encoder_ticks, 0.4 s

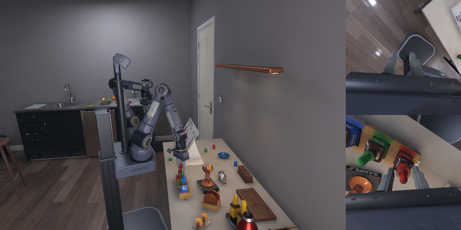R joints -35 39 -77 133 44 31 91, 285 -331 106, 0 0 -100, -30 95 0, 39. L joints 33 -17 1 111 -17 75 0, 241 410 328, 1 0 -100, 50 -87 1, 25. Torso joints 576. Base. Camera -182 -1501 808, 33 91 -26, 94 -35 -4
1649,2487,1171,3564,2552,2399,3082,39,2427,1851,2056,3314,1857,2905,2047,25,576,0,0,2048

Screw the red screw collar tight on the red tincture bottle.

1673,2441,1215,3562,2460,2370,2921,39,2427,1851,2056,3314,1857,2905,2047,25,576,0,0,2048
